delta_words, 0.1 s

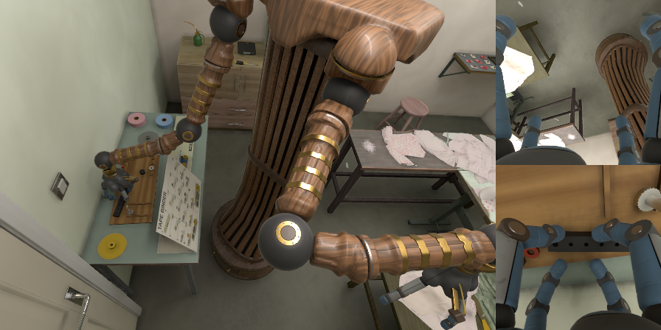R -546 1290 745, 1 100 0, -75 0 -66, 58, tips 0 -39 179, 38 0 179, 0 39 179, -39 0 179. L 535 738 190, 0 100 0, -91 0 -42, 195, tips 0 110 179, 110 0 179, 0 -110 179, -110 0 179. Base. Camera 1339, 8 79 60, 100 -10 0

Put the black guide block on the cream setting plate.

R down 15 tipaway 0 open 1t500500500i500500500m500501500r500500500 L right 0 tipaway 0 B500500500
